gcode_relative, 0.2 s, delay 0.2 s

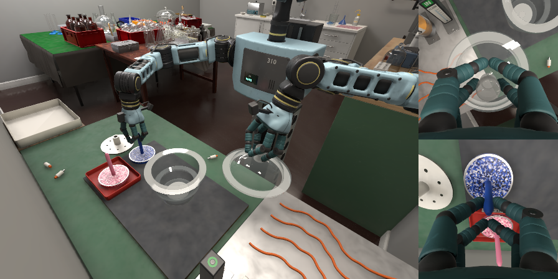R 570 -246 113, 10 1 -99, -8 100 0, 8, tips 19 -11 130, 19 13 130, -19 5 128, -19 -7 128. L 458 203 250, 34 -16 -93, -44 -90 0, 0, tips 19 8 130, 19 -7 129, -19 -21 131, -19 21 131. Base. Camera 855 391 602, -60 -53 -60, -68 73 3

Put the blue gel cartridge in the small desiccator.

T1 G91 G1 X0.0 Y0.1 Z6.4 A0.0 B0.0 C0.0 S0.0
T2 M100 (thumb) 0.0 -2.3 -1.2
T2 M100 (index) 0.0 5.1 -2.2
T2 M100 (middle) 0.0 5.8 -1.9
T2 M100 (ring) 0.0 -5.8 -1.9
